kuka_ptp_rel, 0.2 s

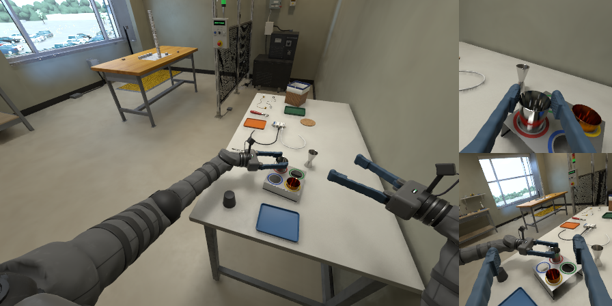R joints 13 11 19 124 -133 92 -60, 544 -200 280, 66 74 -10, 74 -67 -8, 124. L joints 50 8 -41 42 -72 56 -110, 745 -40 97, 39 -91 -12, -92 -39 -1, 52. Camera 102 22 637, 74 20 -64, 26 -96 0

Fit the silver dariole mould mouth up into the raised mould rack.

L: PTP_REL {A1 0.27, A2 -1.25, A3 0.49, A4 -3.64, A5 0.70, A6 1.44, A7 -3.54}
L: GRIP(42.4)
